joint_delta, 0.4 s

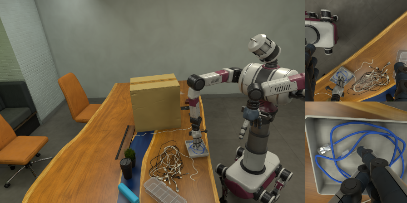R joints 98 16 -4 105 152 -9 129, 376 -332 802, 2 4 -100, 47 88 5, 0, tips 0 22 142, 23 11 156, 0 32 158, -23 10 156. L joints 133 25 53 102 127 70 58, 480 120 1222, 0 0 -100, 100 0 0, 126, tips 0 76 145, 23 -74 147, 0 -74 147, -23 -74 147. Torso joints 352. Camera 1423 537 1915, -53 -71 -46, -77 63 -8

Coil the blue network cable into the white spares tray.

R505499498505500498501501t500514487i500498500m500482499r500500500
